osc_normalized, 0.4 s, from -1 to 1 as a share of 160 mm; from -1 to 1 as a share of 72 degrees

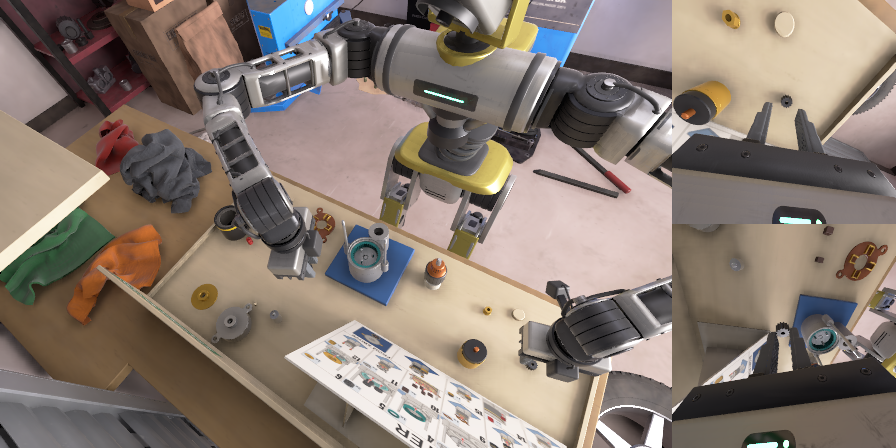R 458 -82 1020, -10 7 -99, -90 -43 6, 17. L 361 339 902, 0 0 -100, -28 96 0, 33. Base. Camera 628 167 1586, -40 -38 -83, -55 83 -11

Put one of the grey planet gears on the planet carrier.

[-0.225, 0.105, 0.060, 0.030, 0.046, 0.224, 0.87, 0.000, 0.000, 0.000, 0.000, 0.000, 0.000, 0.40, 0.000, 0.000, 0.000]
